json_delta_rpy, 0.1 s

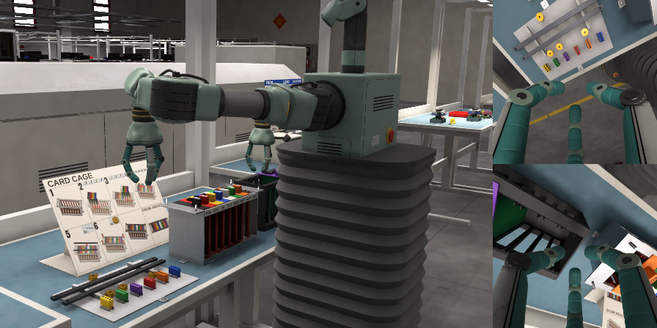R 461 -226 231, 2 2 -100, 0 100 2, 30, tips 0 -23 146, 20 12 147, -20 12 147. L 408 409 315, 0 0 -100, 1 -100 0, 34, tips 0 25 147, 21 -12 147, -22 -12 147. Base. Camera -562 1376 627, 55 -81 -20, -83 -56 2

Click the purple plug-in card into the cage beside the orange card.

{"right": {"position": {"x": 1.9, "y": -23.9, "z": 0.1}, "rotation": {"roll": -0.2, "pitch": 0.2, "yaw": -0.5}}}
